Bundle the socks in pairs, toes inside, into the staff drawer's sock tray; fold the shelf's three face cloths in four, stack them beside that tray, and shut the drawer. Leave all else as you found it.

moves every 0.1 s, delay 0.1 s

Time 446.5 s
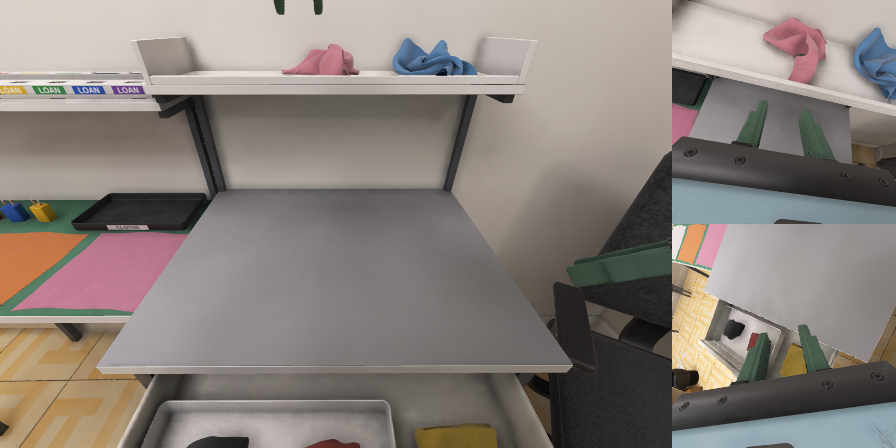C536 R565558301439571536574534558035e646544225 L489497366499561579600500501040e439504278 E500536

L499502503500500500500 B535500500
L500498497 B520500500
R500498496
hold
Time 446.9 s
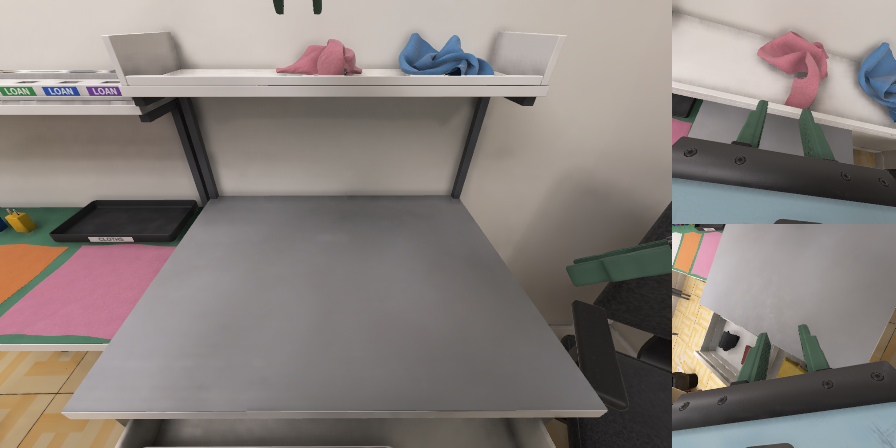C536 R564558301439571535574535558035e646544224 L489499366499562578600500501040e439503278 E500536

hold
hold
hold
hold
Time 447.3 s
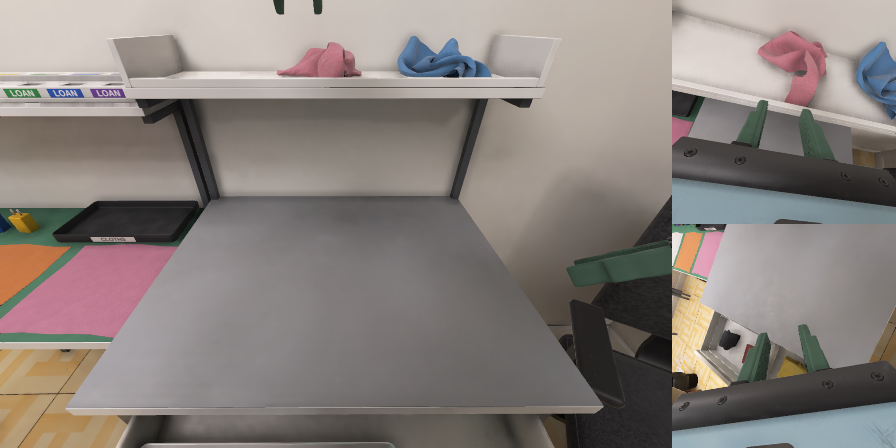C536 R565558301439571536574534558035e646544225 L489498366499562579600500501040e439503279 E500536

hold
L501503506500501500500
L501506513500503500500
L502510519500505500500
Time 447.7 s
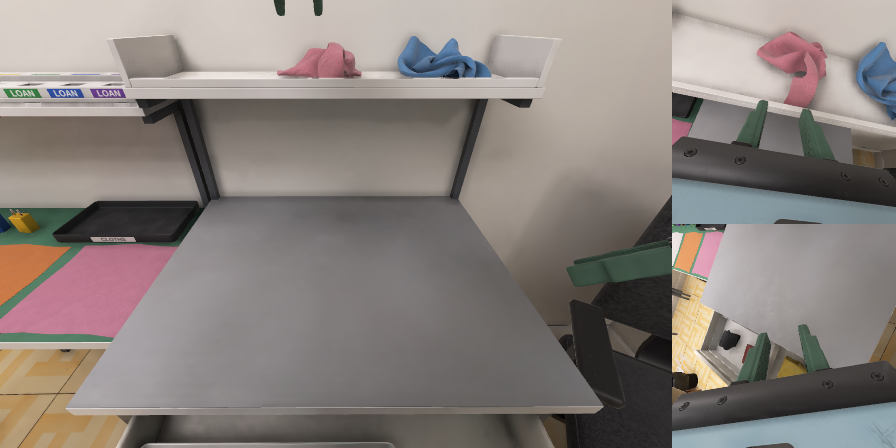C536 R564558301439571536574534558035e646544226 L489499368500562579600500500040e439504280 E500536

L504512522501506500497
L505516524501507500500
L505518526501508500500
L505520526501508500500
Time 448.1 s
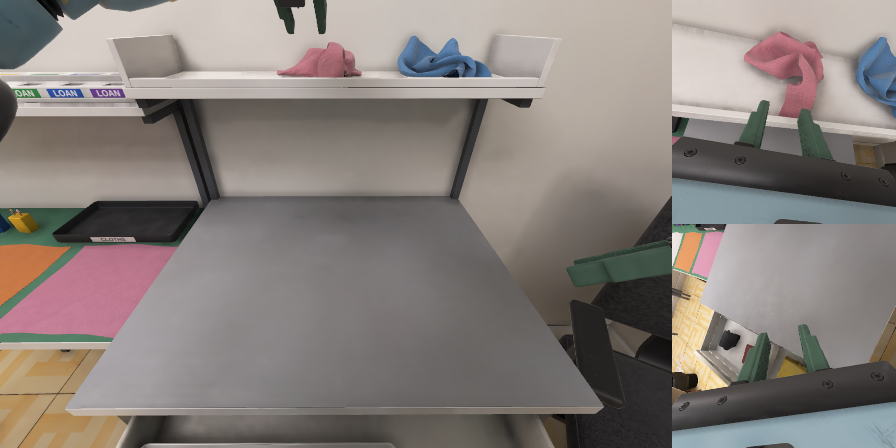C536 R564558301439571536574534558035e646544226 L490505378508561579600500491037e443508282 E500536

L505521524501506500500
L505521520
L504519517
L503516514
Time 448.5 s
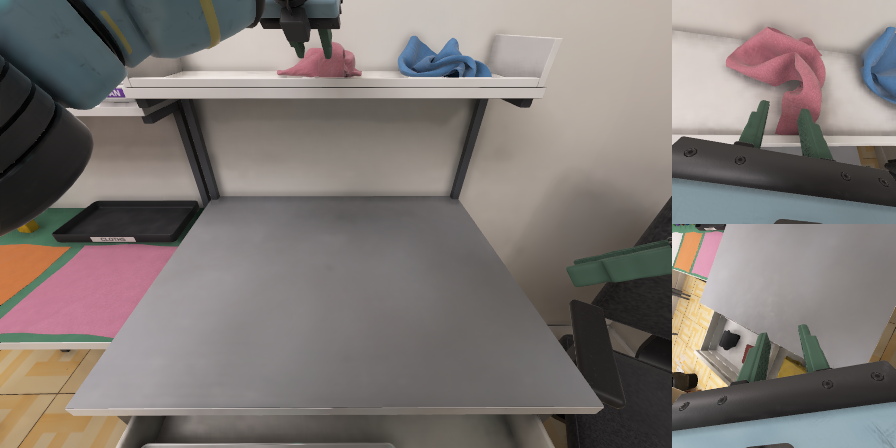C536 R564558301439571536574534558035e646544226 L492514387513561578599500484037e449514284 E500536

L503513510
L502507505
hold
hold
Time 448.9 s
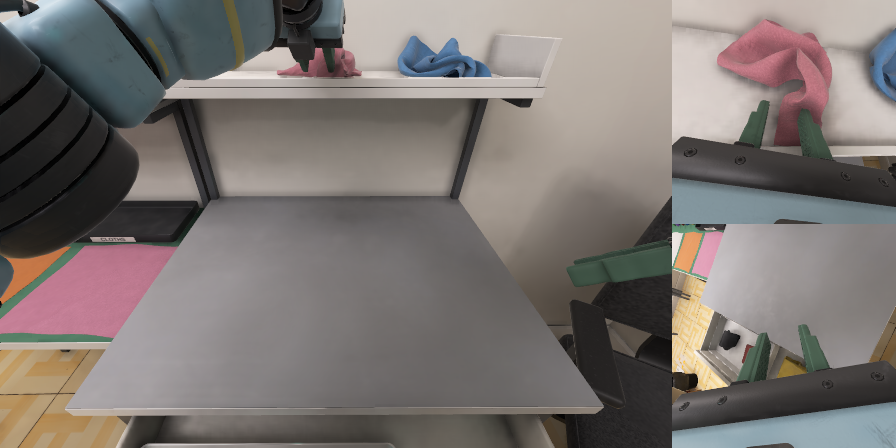C536 R564558301439571536574534558035e646544226 L493518391513561579599500484037e456517284 E500536

hold
L500500500
L500503500
L500505500
L499506501
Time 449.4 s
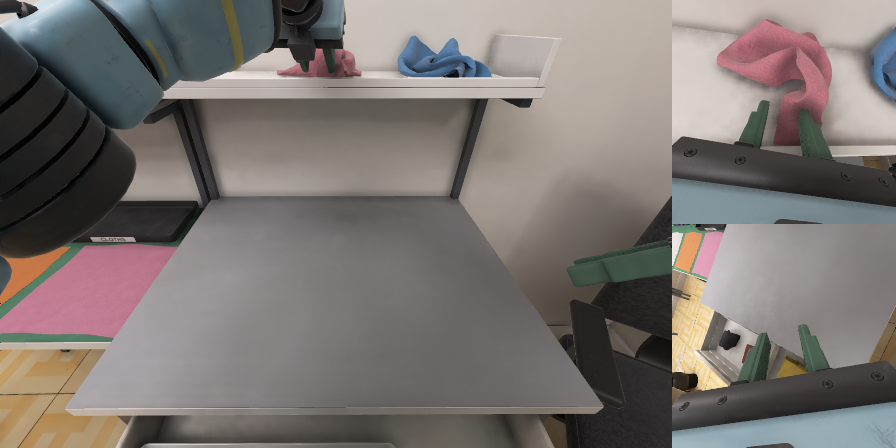C536 R564558301439571536574534558035e646544226 L493519391513560579599500484037e455517284 E500536

L500506501
L500506500
L500506500
L499506501
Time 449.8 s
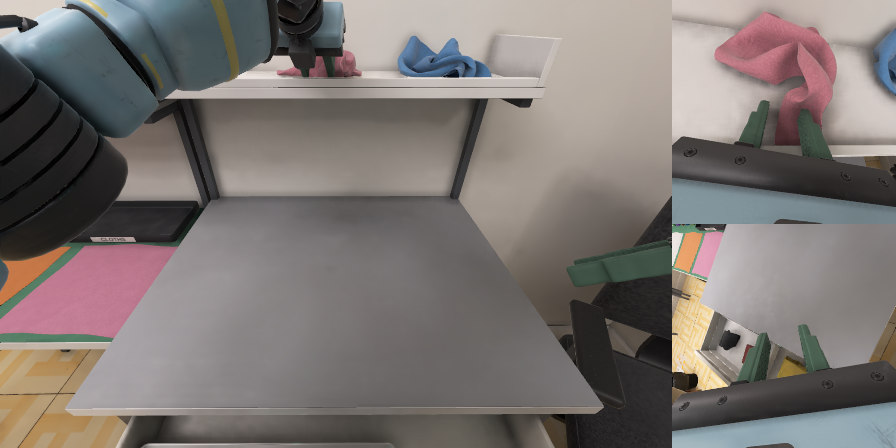C536 R564558301439571536574534558035e646544226 L493521391513560579599500484037e452518286 E500536

L500506501
L500506500
L500500500500500500500
hold
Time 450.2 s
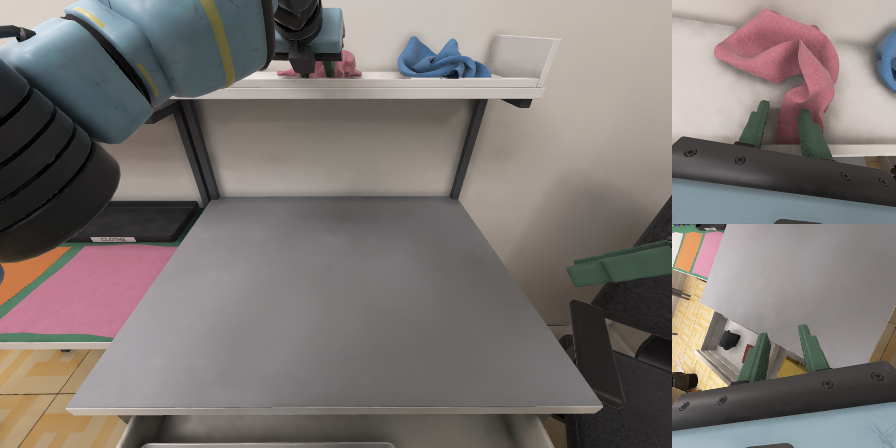C536 R564558301439571536574534558035e646544226 L493522391513560579599500484037e450520287 E500536

hold
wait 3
L500501500
L500502500500501500493
hold
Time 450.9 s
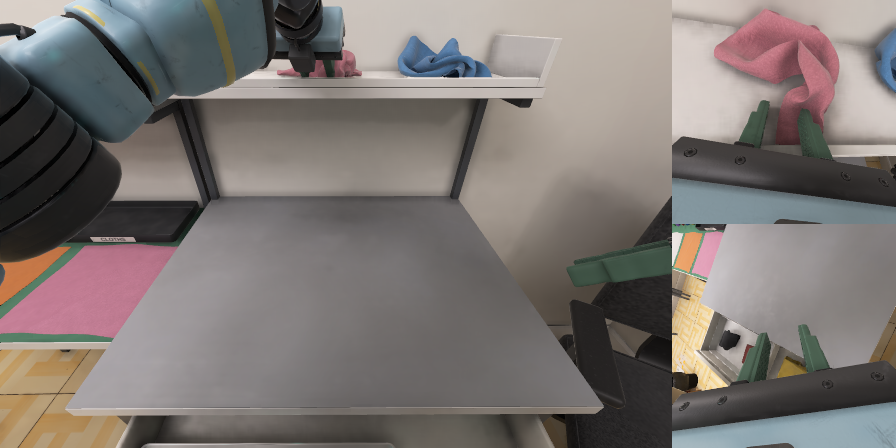C536 R564558301439571536574534558035e646544226 L493522391513560579599500484037e450519286 E500536

hold
hold
L499502501500499500492
hold
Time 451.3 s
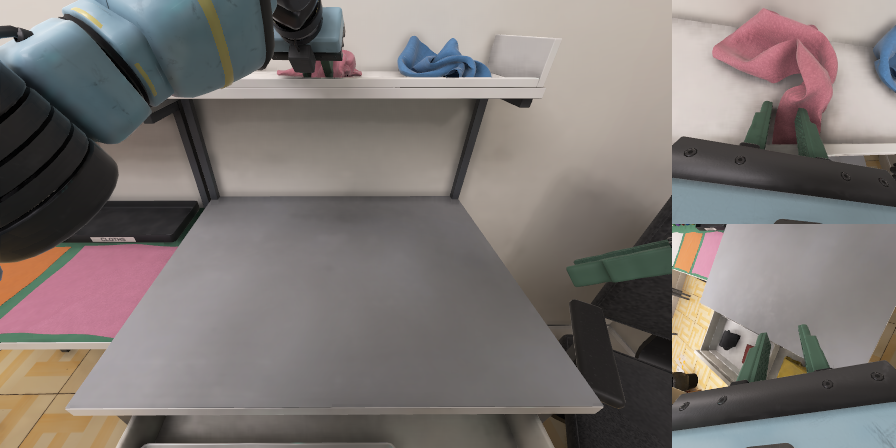C536 R564558301439571536574534558035e646544226 L493522391514560579599500483030e449520287 E500536

hold
hold
L499502501499500500490
L499502501499500500490
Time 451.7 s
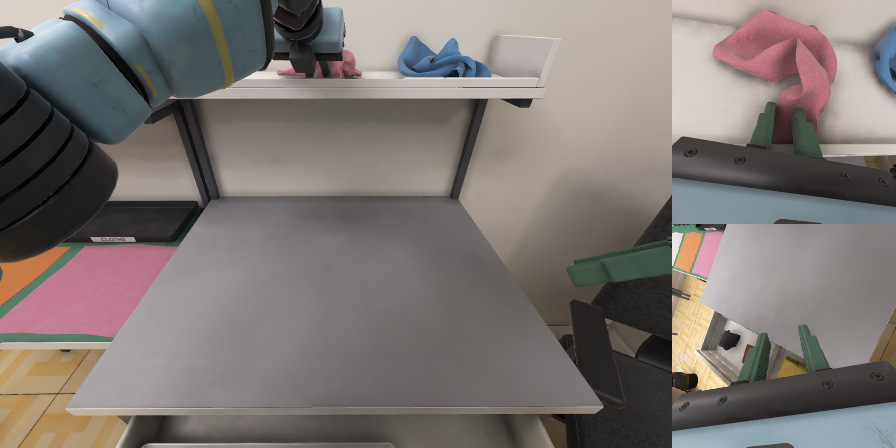C536 R564558301439571536574534558035e646544226 L494522391514559579599500483015e449520287 E500536

hold
L499502500500500501500
L499502500500500501496
hold
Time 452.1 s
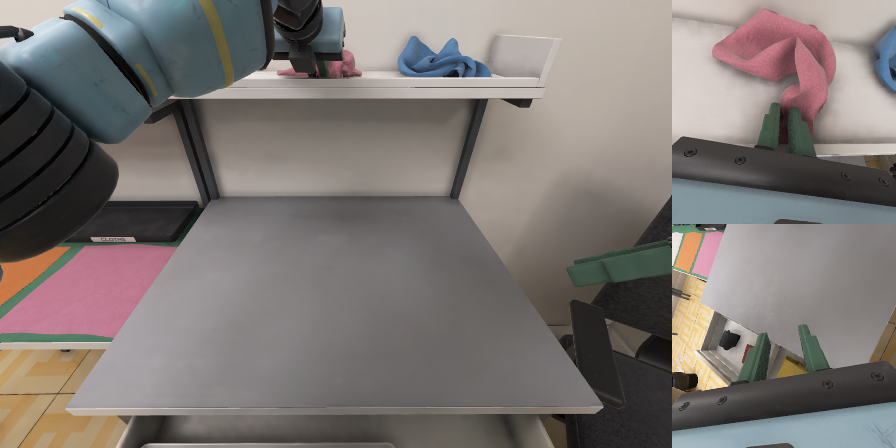C536 R564558301439571536574534558035e646544226 L494522391514560579599500483007e449520287 E500536

hold
hold
L498502501499500500495
hold
L499502501
